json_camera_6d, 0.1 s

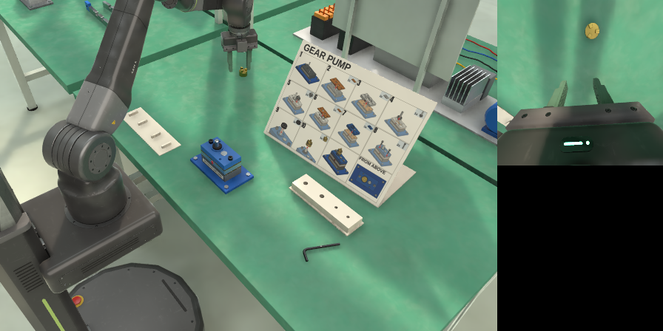R -31 -333 1468, -1 72 69, 97 -15 17, 50. Base. Camera 879, 1 -72 -70
{"arm": {"position": [-0.031, -0.333, 1.468], "rotation": [-0.232, -0.675, 0.700, 0.973, -0.154, 0.174], "gripper": 0.050}, "base": [0.000, 0.000, 0.000]}

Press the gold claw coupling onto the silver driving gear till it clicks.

{"arm": {"position": [-0.022, -0.365, 1.522], "rotation": [-0.232, -0.680, 0.695, 0.973, -0.157, 0.172], "gripper": 0.050}, "base": [0.000, 0.000, 0.000]}
